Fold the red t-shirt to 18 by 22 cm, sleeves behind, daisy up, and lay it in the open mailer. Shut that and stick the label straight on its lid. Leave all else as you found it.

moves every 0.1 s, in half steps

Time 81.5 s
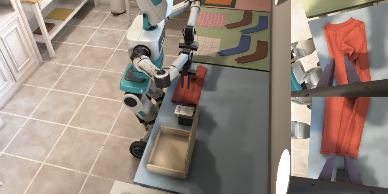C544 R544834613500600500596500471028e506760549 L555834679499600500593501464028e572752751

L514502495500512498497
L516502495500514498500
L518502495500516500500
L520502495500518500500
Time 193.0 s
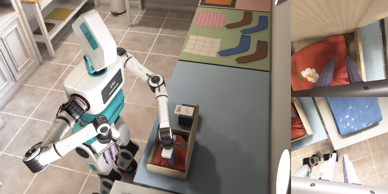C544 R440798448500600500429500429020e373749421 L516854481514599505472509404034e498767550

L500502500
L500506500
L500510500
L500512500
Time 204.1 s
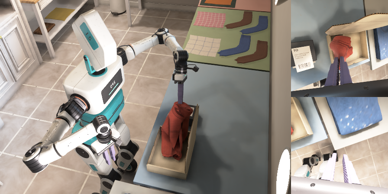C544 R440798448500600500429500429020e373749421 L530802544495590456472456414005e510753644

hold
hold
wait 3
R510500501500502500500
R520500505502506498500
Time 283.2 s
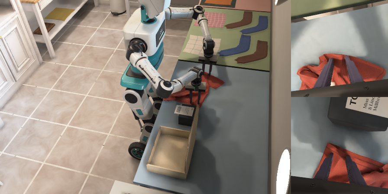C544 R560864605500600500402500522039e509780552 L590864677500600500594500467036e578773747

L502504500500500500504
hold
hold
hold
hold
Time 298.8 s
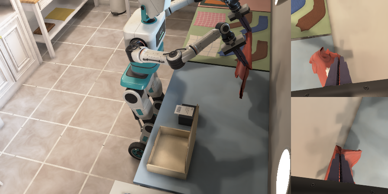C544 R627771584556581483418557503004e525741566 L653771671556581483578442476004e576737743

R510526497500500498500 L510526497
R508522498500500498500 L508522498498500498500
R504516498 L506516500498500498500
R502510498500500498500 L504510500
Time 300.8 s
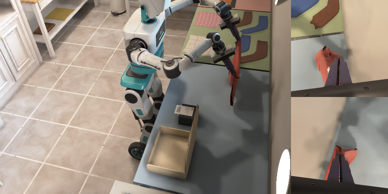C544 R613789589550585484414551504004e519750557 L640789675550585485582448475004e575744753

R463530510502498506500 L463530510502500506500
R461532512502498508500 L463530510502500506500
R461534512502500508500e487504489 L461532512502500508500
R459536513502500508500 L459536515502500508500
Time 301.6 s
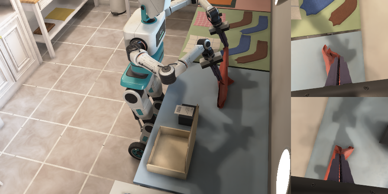C544 R594805595541590487409542505004e513755551 L620805681541590488586457474004e573748762

R451542515503500510500 L451542517503500510500
R451542515505500510500 L451542517503500510500
R451542515503498510500 L449542515503500510500
R449544515503498510500 L451542515503500510500
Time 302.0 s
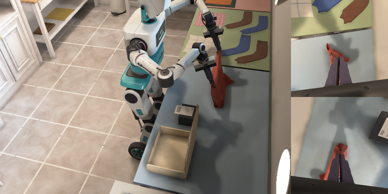C544 R583815598535593489407536505004e510758549 L609814684535593489589463473004e571751765

R449544515503500510500 L451544517505500510500
R449544515503500510500 L449544517505500510500
R451542515503500510500 L449544517503500510500
R451542515503500510500 L451544515503500510500
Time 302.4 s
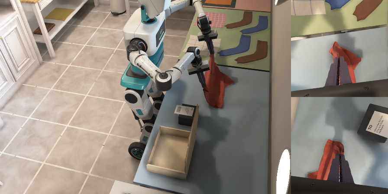C544 R572824601529595491405529505004e507763547 L598824688528595491591470472004e570755768

R451544515503500510500 L451542515503500510500
R453544515502500508500e490514495 L453542515502500508500
R453540515502500508500e492510497 L453542515502500508500
R455538515503498510500 L455538515503500510500
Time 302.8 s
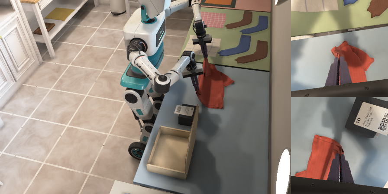C544 R561834604523597493403523506004e505766546 L588833691523597493593476472004e569759770

R457538513503498510500 L457538515503500510500e498508504
R459538513502500508500 L459538513502500508500
R461534512502500508500 L461534512502500508500
R463532512502500508500 L463532512502500508500
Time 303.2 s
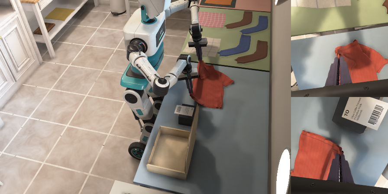C544 R552842607517598495402517505004e504770546 L578842694516599495594483471004e568761771

R465532510502500506500 L465532512502500506500
R465530510502500506500 L465530510502500506500
R469528510500500506500 L469528510502500506500
R470526508500500506500 L471526510502500506500
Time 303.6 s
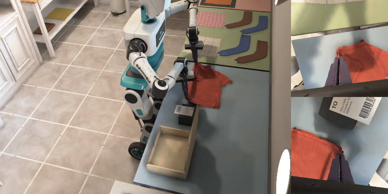C544 R545848610512599496401513506004e502774546 L571848696512599496595487471004e567765772

R472524508502498506500 L473524510502500506500
R474524508502500506500 L474522508502500506500
R476522507500500506500e500506500 L476520507
R478520507500500504500e500506502 L478520507500500504500
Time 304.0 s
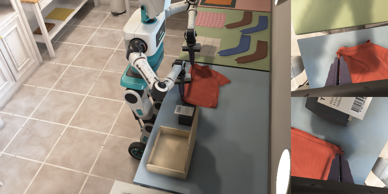C544 R539854611508600497400508506004e501776546 L565853698509600498595491471004e567767772

R480516507502500502500e496506500 L480518507500500504500
R480516505502500504500 L482516505502500504500
R482514503500500504500 L482516505502500504500
R484514505500500504500 L484514505
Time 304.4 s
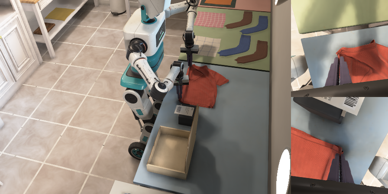C544 R535857612506600498400506506004e501778546 L561857699506600498595494471004e567769772

R486514505 L486512505500500504500
R488512505500500502500 L486512505
R486512505 L488512505
R486512505500498504500 L488512503500500502500
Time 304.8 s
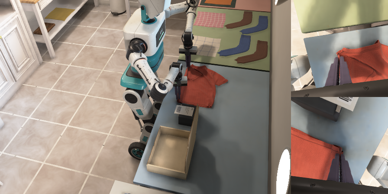C544 R532860613504600498400505506004e500780546 L558860700504600499596496471004e566771772

L492506502
hold
hold
R498500500 L498500500502500502500
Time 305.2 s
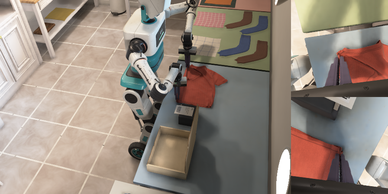C544 R531861614503600499400503505004e501780547 L557861700503600499596496471004e566771772

R496500500502500502507 L498500500502500502507
R494500500502500504500 L496500502502500504500
R494500500502500504516 L494500502500500506516
R494500502502500506500 L492500502500500506500
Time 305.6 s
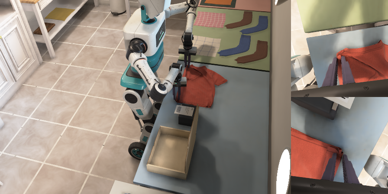C544 R530861614501600500400501505020e500780546 L556861701500600500596500471020e566771772

R492500502502498506507 L492500502502500506507
R492500502500498506500 L492500502502500506500
R494500502500500506503 L494500500502500506503
R496500502 L496500500
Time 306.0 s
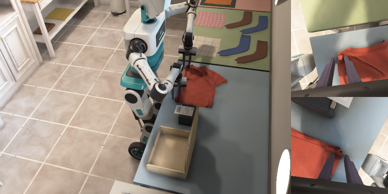C544 R528861614496600501400496504030e500780546 L555861701496600501596504471030e567771772

R496500500502498502500 L496500502500500502500
R494500502502498502500 L494500502500500502500
R494500502500500502500 L494500502
R494500502500500502500 L494500500500500502500
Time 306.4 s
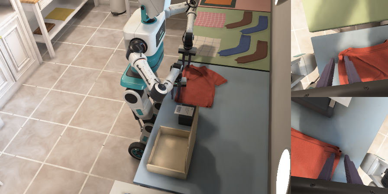C544 R527861615495600502400495503030e500780546 L554861701495600501595506471030e567771772

R494500502500500504500 L494500502502500502500
R494498502 L494498502502500502500e504494496
R494498502500500502500 L494498502500500504500e502492496
R492498500 L492498502
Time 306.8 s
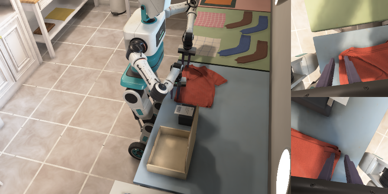C544 R526861615493600502400493503030e501780547 L552860702493600502595508471030e567770771

R492496500502500502500 L492496502500500502500
R494496500502500504500 L494494502502500504500
R496494502 L496494500
R498490502500498502500 L498492500500498502500
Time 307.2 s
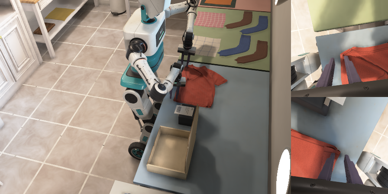C544 R525860616491600503400491503030e500780546 L551859702490599503595510471030e567770771

R500486500 L498486500
R500478500500496500500 L500478502500496500500
R500470500 L500470500500496498500
R500464500500496498500 L500464500500496498500
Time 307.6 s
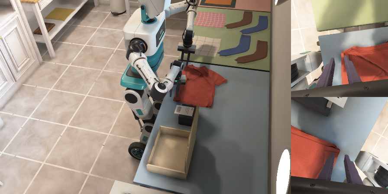C544 R525855616491600503400491501030e500778546 L551855702491600502596510473030e566768773

R500462500500496498500 L502462500502496498500
R506462500500498498500 L508460496500498496500
R516464495498502496503e508474498 L515460491498502496500
R527462490498504496500 L535458482498506496500
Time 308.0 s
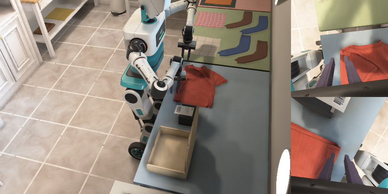C544 R526847615493600502400493500030e501773545 L553846701493600502596507474030e566764774

R543460485498504496500 L550456471500508494503
R559458480500506496500 L568454462500508494500
R567460478500506496500e506488500 L577454455498508494500e522470465
R573464477498506496500e518478507 L583458453498508494500
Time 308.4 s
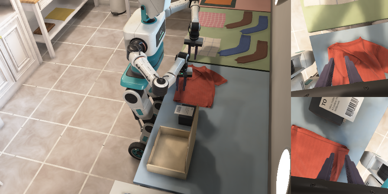C544 R538837611496600502400496504033e503769545 L566836694497600501595503468033e570759768

R571470478498506496500 L581464455498506494500
R545482485 L550480471498504496500
L517492489
L500500500500500498500
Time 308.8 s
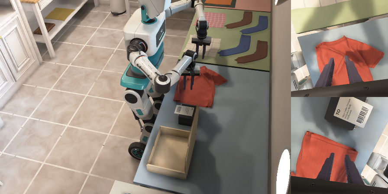C544 R548833608498600501400498507033e506766546 L578831687500600500594500465033e573757762

R500500500
L502502500
R508502498 L508502496
R516502495 L515500489
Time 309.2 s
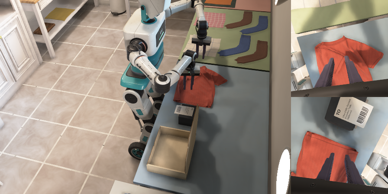C544 R548833608498600501400498507033e506766547 L578831687500600500594500465033e573757762

R522500493500502500500 L521500487
R524500493 L523502485
R526502492498504498500 L525502482
R529502490 L529502480
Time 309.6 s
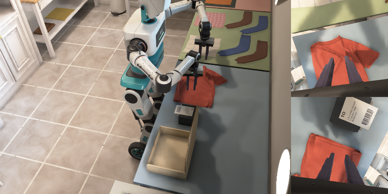C544 R554834606498600500400498509033e508766548 L584831684500600500594500466033e575757758

R531504490500504500500 L533504478
R535506488500504500500 L537506476
R539508488500504498500 L540506471500502500500
R541510487500504498503 L544508469
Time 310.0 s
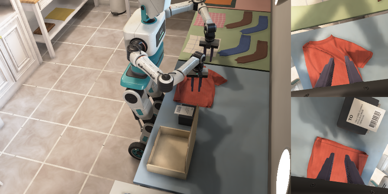C544 R561835604499600500401498511033e510766550 L591832678500600500594500465033e578758752

R543512485500506498500 L546512467
R545514485500506498500 L548514467500500498503
R543518485500506498500 L548516465e509500455
R541520485498508498500 L548518465498500500500
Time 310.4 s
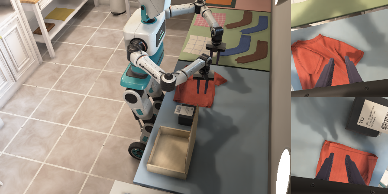C544 R570837601499600501401499515036e514768552 L601835672500600501594500465033e580759742

R539522486498506498500 L550522463
R537526488500504498500 L548530463
R535534488500504498500 L546540463500502498500
R533540488500504498500 L546550463
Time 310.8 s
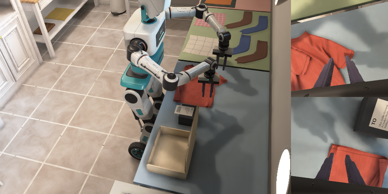C544 R579844598500600500402500520036e518771556 L612842663499600500593501464036e581763730

R529544490500504500500 L540556467500500498500
R524544493 L532556472
R514540495500502498500 L523548481
R508536498500502498500 L513540489
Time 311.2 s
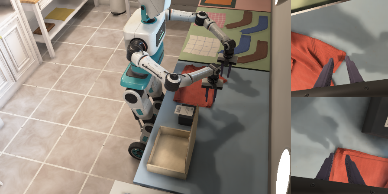C544 R584852596499600500402499521036e520775559 L619852658499600500593501464036e580770718

R502532500 L506534494
R500526500 L502528496
R500522500 L502524498
R500520500 L502518498
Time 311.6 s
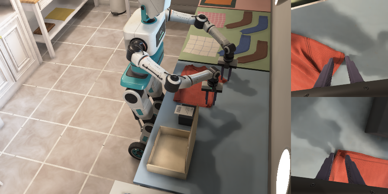C544 R584860596500600500403500522036e520778560 L620860656500600500593500464036e579773716

R500516500 L500516498
R500514500 L500514500
R500512500 L500512500
R500510500500500500497 L502508500
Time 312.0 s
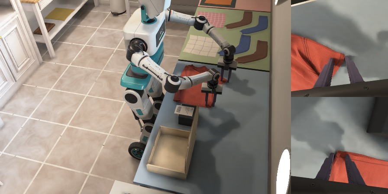C544 R585863596500600500403500522036e520779561 L620863656500600500593500464036e579775715

R500508500500500500509 L500506500
R500508500500500500492 L500506500500500500493
L498504500
R498506500
